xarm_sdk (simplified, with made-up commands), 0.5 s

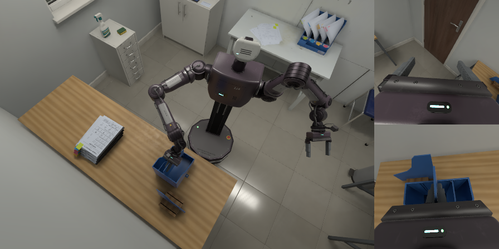R 658 -213 1024, 69 -16 -70, -23 -97 0, 4. L 345 555 1292, 79 36 -50, 46 -88 10, 110. Base. Camera 903 -28 2256, -43 -13 -89, -35 94 3
right.set_servo_cartesian([658.3, -213.0, 1024.3, -179.7, -45.3, -13.5])
right.set_gripper_position(29)
left.set_servo_cartesian([345.3, 555.4, 1292.1, 168.6, -59.4, 37.4])
left.set_gripper_position(850)
base.move(0.0, 0.0, 0.0)

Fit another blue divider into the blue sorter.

right.set_servo_cartesian([658.3, -213.0, 1005.8, -179.5, -45.4, -13.6])
right.set_gripper_position(0)
left.set_servo_cartesian([345.3, 555.5, 1292.2, 168.8, -59.4, 37.3])
base.move(-0.1, -0.1, 0.0)
